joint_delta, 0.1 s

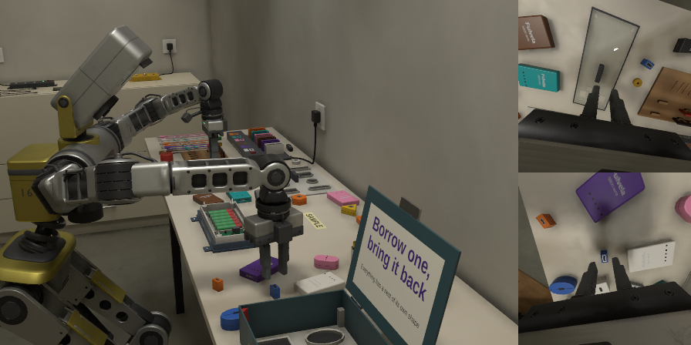R joints 117 49 -121 64 -70 89 -110, 529 -397 860, 0 0 -100, 86 51 0, 28. L joints 101 77 -78 115 102 -108 56, 353 344 892, 1 -1 -100, -27 96 -1, 20. Torso joints 230. Base. Camera 516 -1533 1430, -1 95 -30, 100 0 -3

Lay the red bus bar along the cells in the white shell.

L491570508445466476559500
